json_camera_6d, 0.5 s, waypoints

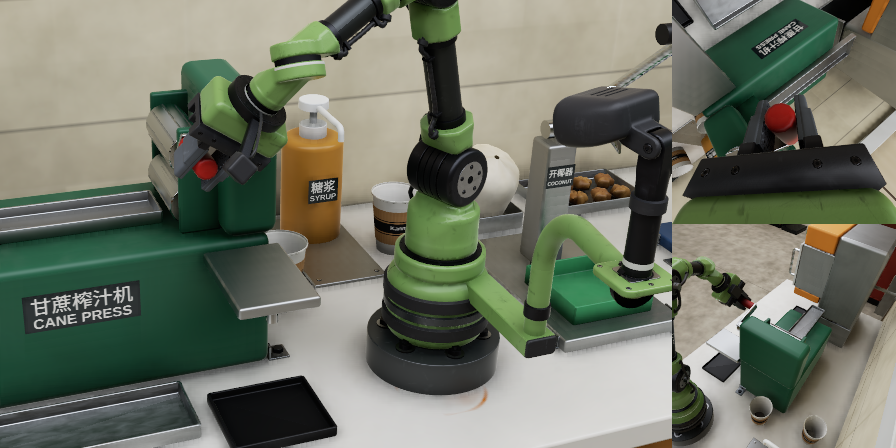R -154 -64 1218, -65 58 49, -75 -39 -53, 26. Camera 1662, 4 -90 -43
{"arm": {"position": [-0.154, -0.064, 1.218], "rotation": [0.120, 0.717, -0.687, -0.753, -0.385, -0.534], "gripper": 0.026}}

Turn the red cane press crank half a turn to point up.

{"arm": {"position": [-0.096, -0.126, 1.214], "rotation": [0.119, 0.723, -0.680, -0.765, -0.370, -0.527], "gripper": 0.020}}
